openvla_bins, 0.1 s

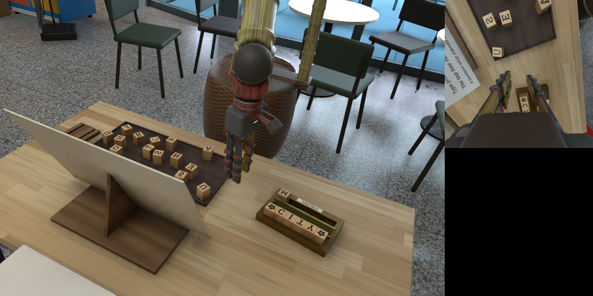R 43 51 887, -7 81 59, 68 -39 62, 37. Base. Camera 668, 7 -81 -59

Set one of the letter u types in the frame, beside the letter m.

112 129 130 127 132 132 72 128 128 128
